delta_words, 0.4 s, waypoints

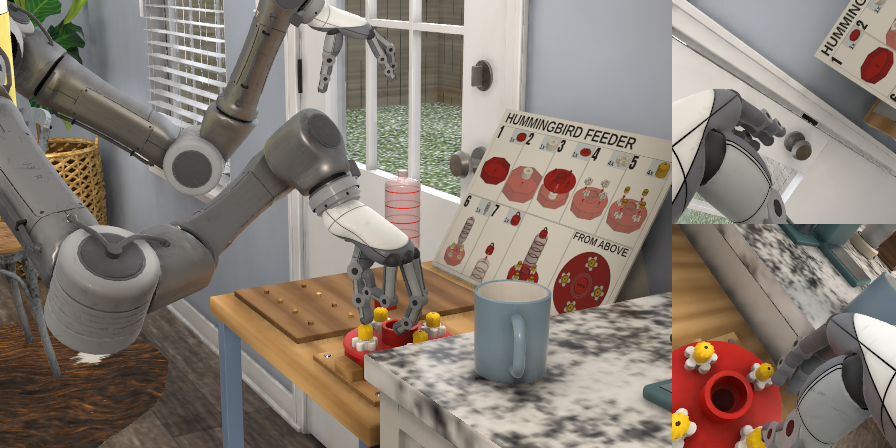R 56 420 1173, -1 100 0, 80 0 -59, 35, tips 14 25 134, 26 76 136, 7 77 135, -11 43 71. L 34 196 1781, 12 95 30, -97 18 -18, 104, tips 9 10 133, 25 -112 135, 6 -113 135, -11 -113 131. Base. Camera 508, 0 25 97, 100 1 0

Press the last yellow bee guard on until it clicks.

R down 14 near 1 tipaway 0 open 1t500500500i500499500m500500500r500500500 L left 1 away 1 B500500500
